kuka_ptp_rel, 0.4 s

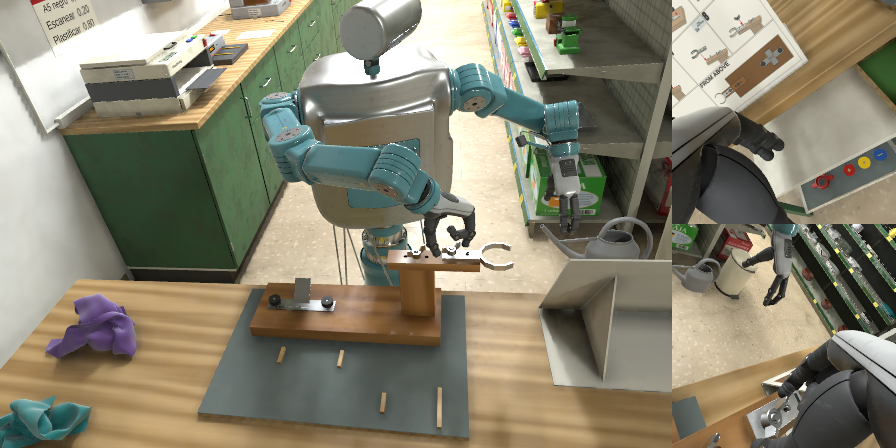R joints 106 -5 -79 40 117 -81 -61, 561 82 213, 3 1 -100, -27 96 0, 28, tips 15 17 124, 15 76 125, 6 44 74. L joints -18 51 42 144 61 -93 22, 330 388 82, -13 0 -99, -99 0 13, 96, tips 15 12 123, 21 -106 124, 4 -106 125. Torso joints 242. Base. Camera 1286 -91 812, -81 -4 -58, 5 99 -13

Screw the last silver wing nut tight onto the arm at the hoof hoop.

R: PTP_REL {A1 -0.27, A2 -0.41, A3 -0.81, A4 -3.62, A5 7.92, A6 -6.45, A7 -39.59}
R: GRIP(9.1)
R: SET_thumb({thumb_x -0.1, thumb_y 12.3, thumb_z 0.0})
R: SET_index({index_x 0.0, index_y -12.6, index_z 0.0})
L: PTP_REL {A1 0.00, A2 -0.05, A3 0.29, A4 -0.05, A5 0.22, A6 -0.07, A7 -0.15}
SET_torso({t1 -0.8})
